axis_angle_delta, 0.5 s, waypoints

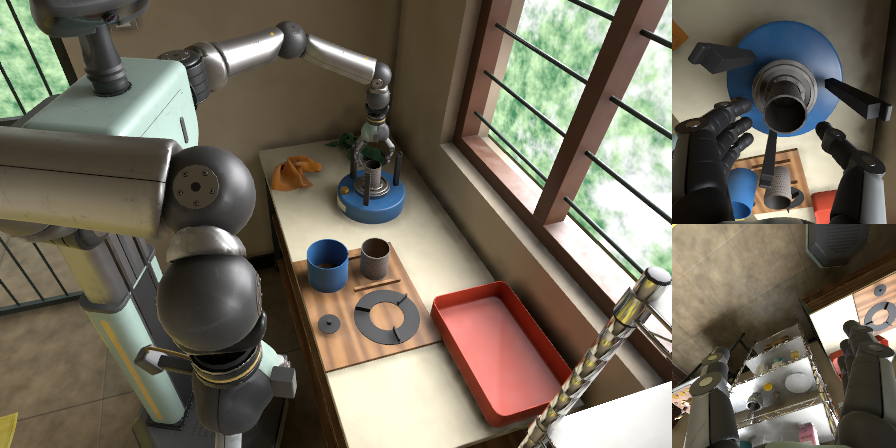R 434 -512 585, 0 0 -100, 0 100 0, 126, tips 0 -75 145, 23 74 147, 0 74 147, -23 74 147. L 525 591 198, 0 -1 -100, 100 8 0, 74, tips 0 47 145, 23 -44 146, 0 -45 147, -23 -44 146. Base. Camera 551 -708 1089, -9 73 -68, 99 12 1

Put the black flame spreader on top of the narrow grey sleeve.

right position: 0.0 0.0 0.0; rotation: 0.44 -0.90 0.00 0.1
left position: -1.3 -9.3 1.7; rotation: 0.01 -0.02 -1.00 3.1; gripper: 3.9; thumb: 0.0 -1.9 0.0; index: 0.0 1.8 0.0; middle: 0.0 1.9 0.0; ring: 0.0 1.8 0.0
base: 0.0 0.0 0.0
